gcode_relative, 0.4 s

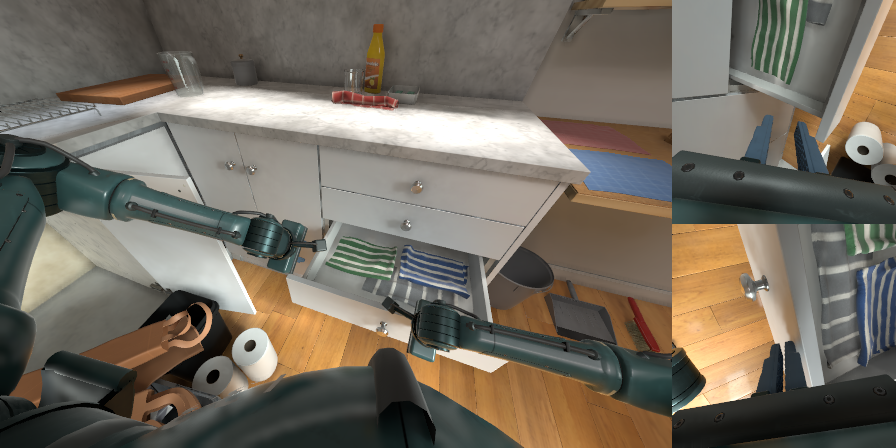R 385 -129 570, 37 -5 -93, 92 -15 37, 5. L 477 186 689, 57 -8 -82, -81 13 -58, 28. Base. Head 12 42. Camera 111 17 1144, 73 15 -67, 21 -98 0

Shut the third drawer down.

T1 G91 G1 X42.2 Y-5.6 Z-1.4 A-0.9 B-4.6 C-0.2 S7.7
